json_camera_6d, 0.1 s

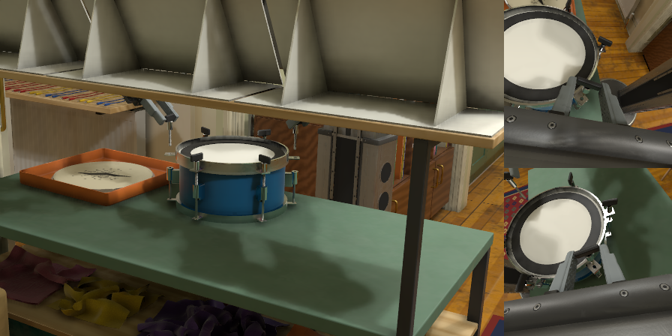R -200 -119 1705, 61 75 -25, -58 21 -79, 35. L 109 -108 1693, -52 45 73, 76 -16 63, 35. Base. Camera 1386, 3 -96 -27
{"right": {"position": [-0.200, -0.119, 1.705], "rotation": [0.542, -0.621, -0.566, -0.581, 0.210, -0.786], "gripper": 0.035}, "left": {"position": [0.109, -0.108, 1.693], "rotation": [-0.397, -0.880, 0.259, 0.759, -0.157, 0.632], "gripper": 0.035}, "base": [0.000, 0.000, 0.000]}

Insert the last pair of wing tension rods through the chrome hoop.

{"right": {"position": [-0.202, -0.110, 1.709], "rotation": [0.547, -0.620, -0.562, -0.581, 0.203, -0.789], "gripper": 0.000}, "left": {"position": [0.110, -0.097, 1.694], "rotation": [-0.396, -0.878, 0.269, 0.759, -0.148, 0.634], "gripper": 0.000}, "base": [0.000, 0.000, 0.000]}
